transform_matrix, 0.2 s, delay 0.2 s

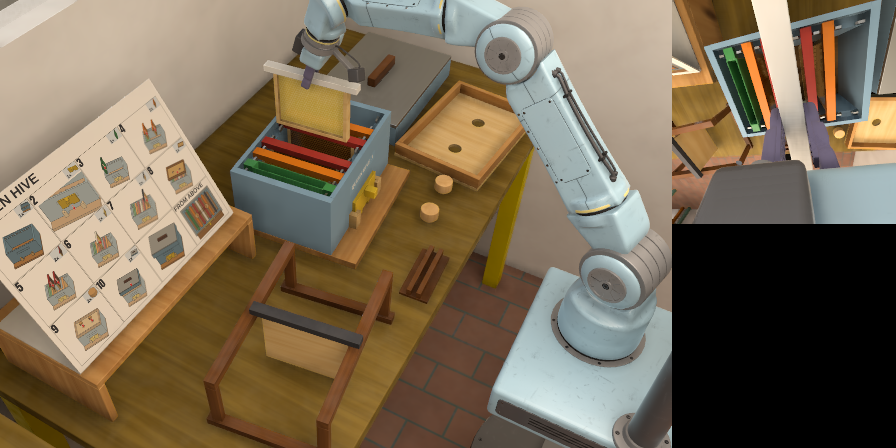R 710 -72 318, 28 3 -96, 9 -100 0, 19. Camera 94 917 1125, 34 -61 -72, -87 -49 0
matrix: 0.955 0.092 0.282 0.710 0.088 -0.996 0.027 -0.072 0.283 -0.001 -0.959 0.318; gripper: 0.019

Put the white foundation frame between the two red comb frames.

matrix: 0.956 0.084 0.282 0.708 0.080 -0.996 0.025 -0.072 0.283 -0.001 -0.959 0.288; gripper: 0.014
